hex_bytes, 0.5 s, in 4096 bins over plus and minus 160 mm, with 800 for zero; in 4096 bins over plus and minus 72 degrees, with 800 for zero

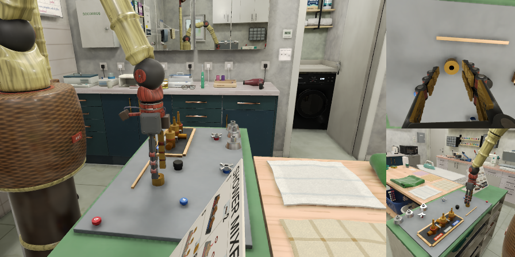R -117 358 674, 1 100 0, 3 0 100, 53. Base. Camera 1307, -1 33 94, 100 2 0

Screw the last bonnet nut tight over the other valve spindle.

7F680980D80080080099D800800800
